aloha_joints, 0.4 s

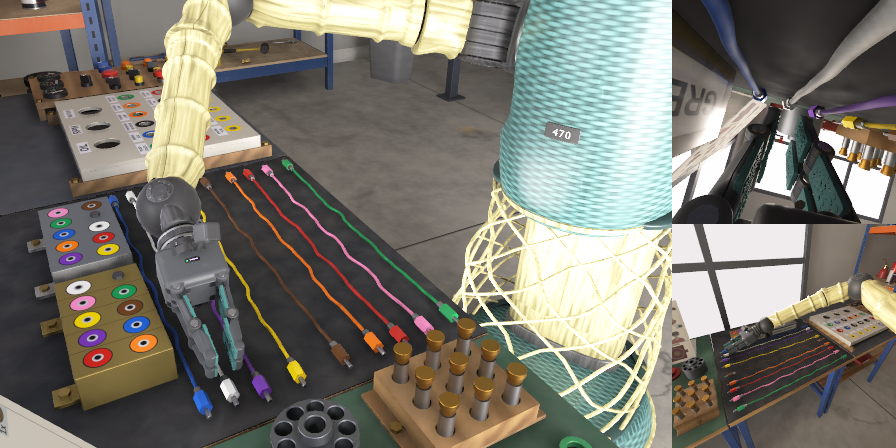R joints 105 47 53 94 14 -23 74, 870 -118 46, 36 85 -37, -92 39 0, 19. Torso joints 474. Base. Camera 1183 324 531, -66 -56 -51, -65 76 0
[1.833, 0.813, 0.929, 1.646, 0.251, -0.402, 1.300, 0.17, 0.474, 0.000, 0.000, 0.000]

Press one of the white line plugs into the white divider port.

[1.811, 0.819, 0.946, 1.661, 0.266, -0.349, 1.286, 0.17, 0.474, 0.000, 0.000, 0.000]
